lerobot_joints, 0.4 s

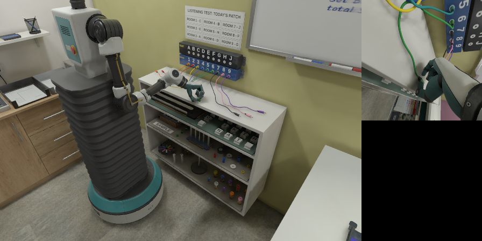R joints -9 11 106 -30 -62 8, 391 -399 863, -3 -58 -81, 99 -14 6, 8, tips 17 30 107, 18 64 108, 7 43 74, -10 40 66, -21 39 60. Torso joints 413. Base. Camera -526 -1111 1549, 59 56 -58, 67 -74 -3
{"j1.pos": -8.8, "j2.pos": 10.8, "j3.pos": 106.0, "j4.pos": -30.4, "j5.pos": -62.2, "j6.pos": 8.3, "grip.pos": 9, "thumb_x.pos": 17.0, "thumb_y.pos": 30.4, "thumb_z.pos": 106.8, "index_x.pos": 17.8, "index_y.pos": 64.1, "index_z.pos": 108.2, "middle_x.pos": 6.6, "middle_y.pos": 43.2, "middle_z.pos": 73.9, "ring_x.pos": -10.2, "ring_y.pos": 40.0, "ring_z.pos": 65.9, "little_x.pos": -21.2, "little_y.pos": 39.0, "little_z.pos": 59.5, "t1.pos": 412.5, "forward.pos": 0.0, "left.pos": 0.0, "turn_left.pos": 0.0}

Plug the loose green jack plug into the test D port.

{"j1.pos": -9.0, "j2.pos": 10.7, "j3.pos": 104.7, "j4.pos": -30.8, "j5.pos": -60.9, "j6.pos": 9.1, "grip.pos": 9, "thumb_x.pos": 17.4, "thumb_y.pos": 30.5, "thumb_z.pos": 106.4, "index_x.pos": 17.5, "index_y.pos": 64.1, "index_z.pos": 108.3, "middle_x.pos": 6.6, "middle_y.pos": 43.1, "middle_z.pos": 73.9, "ring_x.pos": -10.3, "ring_y.pos": 40.0, "ring_z.pos": 65.7, "little_x.pos": -20.9, "little_y.pos": 38.9, "little_z.pos": 59.6, "t1.pos": 412.5, "forward.pos": 0.1, "left.pos": -0.1, "turn_left.pos": 0.0}
